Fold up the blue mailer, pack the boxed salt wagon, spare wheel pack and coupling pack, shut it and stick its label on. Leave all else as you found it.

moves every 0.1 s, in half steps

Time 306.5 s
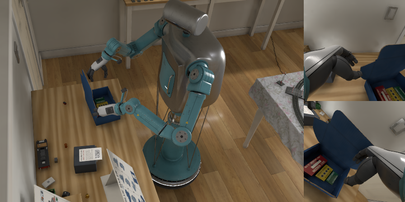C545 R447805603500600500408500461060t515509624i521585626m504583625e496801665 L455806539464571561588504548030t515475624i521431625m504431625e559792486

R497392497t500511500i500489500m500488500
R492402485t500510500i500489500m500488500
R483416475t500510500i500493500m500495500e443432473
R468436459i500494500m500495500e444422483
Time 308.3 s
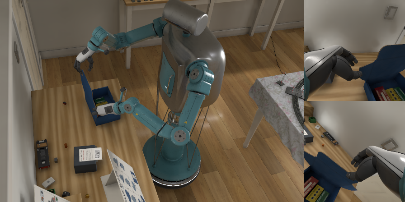C545 R432779584501600500408501460030t515524625i521569626m504569625e477774648 L455806539464571561588504548030t515475624i521431625m504431625e557792487

E492499
E469498
E437495
E405492
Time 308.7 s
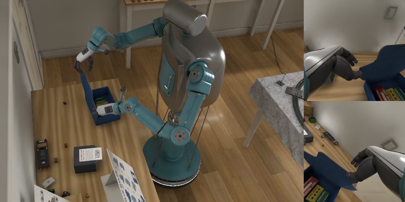C545 R432779584501600500408501460030t515524625i521569626m504569625e477774648 L455806539464571561588504548030t515475624i521431625m504431625e557792487

E383490
E375490
E383491
E407493
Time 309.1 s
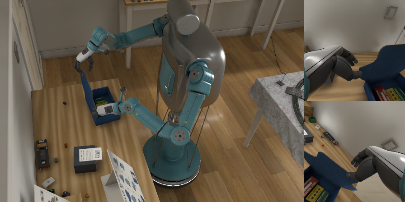C545 R432779584501600500408501460030t515524625i521569626m504569625e477774648 L455806539464571561588504548030t515475624i521431625m504431625e557792487

E442495
hold
hold
hold
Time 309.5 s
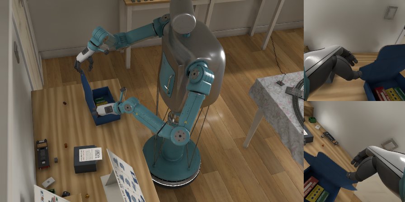C545 R432779584501600500408501460030t515524625i521569626m504569625e477774648 L455806539464571561588504548030t515475624i521431625m504431625e557792487

hold
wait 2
R498518498500502500500t500503500i500496500m500498500
R496536498t500505500i500494500m500495500
R498548500498500504500t500505500i500494500m500495500
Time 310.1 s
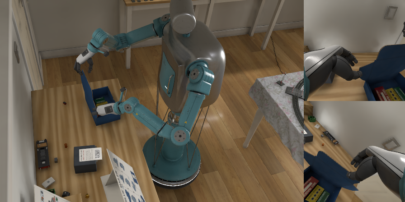C545 R432781584501600500408501461027t515525625i521567626m504568625e477776648 L455806539464571561588504548030t515475624i521431625m504431625e557792487

R502550500496500508500t500505500i500493500m500495500
R504548502496500508500t500505500i500493500m500495500
R502540502496500508500t500504500i500493500m500495500
R502524500t500505500i500493500m500495500
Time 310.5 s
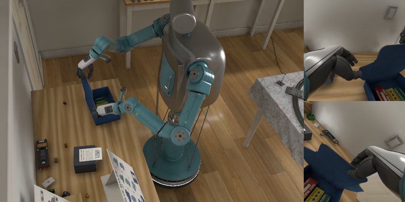C545 R432791584496600498408496461014t515531625i521559626m504562625e481783652 L455806539464571561588504548030t515475624i521431625m504431625e557792487

R500510500t500505500i500493500m500495500
Rt500505500i500494499m500495500
Rt500505500m500494500
Rt500505500m500494500
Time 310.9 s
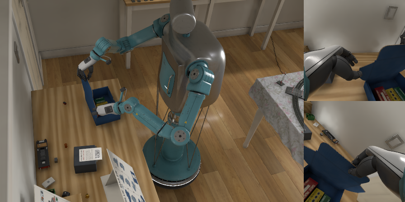C545 R432794584495600497408494461002t515536625i521552626m504555626e482784653 L455806539464571561588504548030t515475624i521431625m504431625e557792487

R502500502500500502500t500506498i499494498m500499499
R506502504494500514500t501516494i498487495m500497497
R512506506488500528500t503525488i498480491m501494495
R516508508486500534500t503527487i498479490m501492495
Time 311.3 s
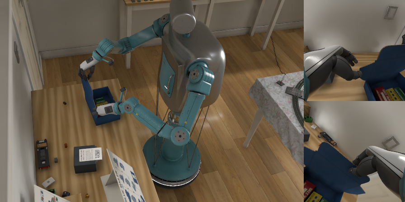C545 R433794584484599493409483461000t515539624i520552626m504553624e484788657 L455806539464571561588504548030t515475624i521431625m504431625e557792487

R516508508486500536500i499478490m501492496
R514510506484500536500
R514512506484500534500i498477489
R514514506486500534500
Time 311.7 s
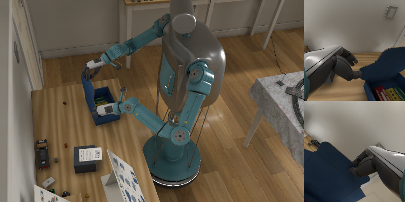C545 R435794586459590482417456465000t515540624i521551626m505552624e492796666 L455806539464571561588504548030t515475624i521431625m504431625e557792487

R512516506486500536500e542532540
R510520504486500536500
R510522504484500536500
R510524504484500536500
